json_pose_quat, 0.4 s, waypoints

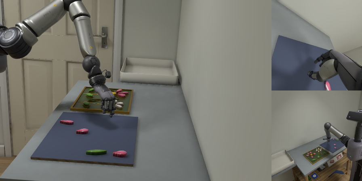R 137 -547 57, 1 0 -100, -40 -92 0, 17, tips 12 19 104, 13 60 105, 5 36 62, -8 34 55. Base. Camera -894 -1115 520, 87 38 -30, 42 -91 5
{"arm": {"position": [0.137, -0.547, 0.057], "rotation": [0.002, -0.979, 0.202, -0.004], "gripper": 0.017, "thumb": [0.012, 0.019, 0.104], "index": [0.013, 0.060, 0.105], "middle": [0.005, 0.036, 0.062], "ring": [-0.008, 0.034, 0.055]}, "base": [0.000, 0.000, 0.000]}

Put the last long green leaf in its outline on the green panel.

{"arm": {"position": [-0.013, -0.605, 0.056], "rotation": [0.000, -0.923, 0.385, 0.000], "index": [0.012, 0.060, 0.105]}}
